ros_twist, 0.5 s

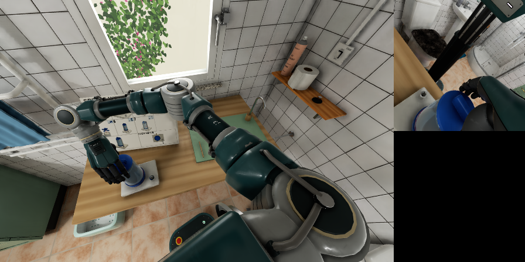R 438 109 178, -1 1 -100, -100 -9 1, 96, tips 15 -10 123, 21 104 124, 4 105 125, -13 105 122, -28 103 103. Base. Head -31 53. Camera 119 -39 659, 51 -31 -80, -51 -86 0

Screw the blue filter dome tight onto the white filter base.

twist: {linear: {x: 0.000, y: 0.002, z: 0.001}, angular: {x: 0.01, y: 0.00, z: 0.81}}
gripper: {position: 0.067}
thumb: {thumb_x: 0.000, thumb_y: 0.023, thumb_z: 0.002}
index: {index_x: 0.000, index_y: -0.017, index_z: 0.002}
middle: {middle_x: 0.000, middle_y: -0.020, middle_z: 0.000}
ring: {ring_x: 0.000, ring_y: -0.023, ring_z: -0.001}
little: {little_x: 0.001, little_y: -0.016, little_z: 0.007}
cmd_vel: {linear: {x: 0.000, y: 0.000}, angular: {z: 0.000}}
head: {pan: 0.00, tilt: 0.00}
